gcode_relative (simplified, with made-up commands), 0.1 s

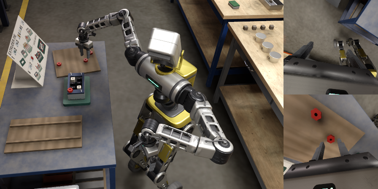R 95 -675 68, 0 0 -100, -33 94 0, 42. L 360 241 182, 1 1 -100, -32 -95 -1, 110. Base. Camera 909 744 1320, -49 -51 -71, -76 65 6

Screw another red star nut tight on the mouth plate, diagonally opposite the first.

T1 G91 G1 X0.0 Y0.3 Z-9.6 A-0.1 B0.3 C0.1 S42.0
